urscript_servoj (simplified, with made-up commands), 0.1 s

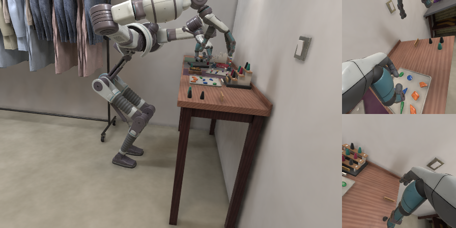R joints 38 105 19 105 98 -71 21, 654 -535 1124, 0 0 -100, 100 0 0, 119, tips 21 -14 152, 30 130 154, 6 130 155. L joints 138 13 -81 116 68 -83 74, 578 -233 1007, 1 -4 -100, -85 52 -3, 12, tips 24 -34 133, 26 -79 135, 8 -54 92. Torso joints 271. Camera 673 -1746 1270, -16 91 -39, 97 21 9
right: servoj([0.6702, 1.8375, 0.3344, 1.8306, 1.7136, -1.2331, 0.3588])
right: rq_move(0)
right: set_thumb([0.021, -0.014, 0.152])
right: set_index([0.030, 0.130, 0.154])
right: set_middle([0.006, 0.130, 0.155])
left: servoj([2.4047, 0.2307, -1.4148, 2.0271, 1.1943, -1.4426, 1.2940])
left: rq_move(229)
left: set_thumb([0.024, -0.034, 0.133])
left: set_index([0.026, -0.079, 0.135])
left: set_middle([0.008, -0.054, 0.092])
set_torso([0.271])

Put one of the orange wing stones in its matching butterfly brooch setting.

right: servoj([0.6694, 1.8378, 0.3346, 1.8307, 1.7139, -1.2322, 0.3592])
left: servoj([2.3490, 0.1927, -1.4478, 2.0357, 1.1295, -1.3918, 1.2770])
left: rq_move(231)
left: set_thumb([0.024, -0.036, 0.133])
left: set_index([0.026, -0.081, 0.134])
left: set_middle([0.008, -0.055, 0.093])
